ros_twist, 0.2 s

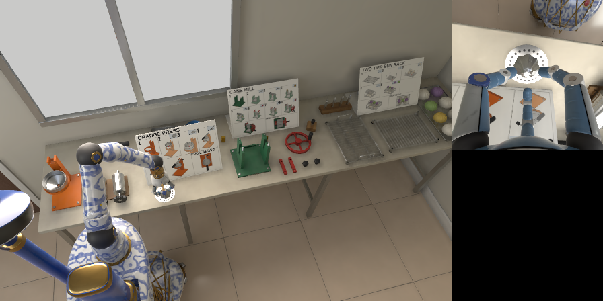R 337 -258 68, -1 0 -100, 40 92 0, 43, tips 0 -30 146, 26 15 147, -26 15 146. Base. Camera -541 -364 1621, 55 -14 -83, -25 -97 0

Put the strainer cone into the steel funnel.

twist: {linear: {x: 0.012, y: -0.006, z: -0.079}, angular: {x: 0.00, y: 0.00, z: 0.00}}
gripper: {position: 0.036}
thumb: {thumb_x: 0.000, thumb_y: 0.008, thumb_z: 0.000}
index: {index_x: -0.006, index_y: -0.003, index_z: 0.000}
middle: {middle_x: 0.006, middle_y: -0.003, middle_z: 0.000}
cmd_vel: {linear: {x: 0.000, y: 0.000}, angular: {z: 0.00}}
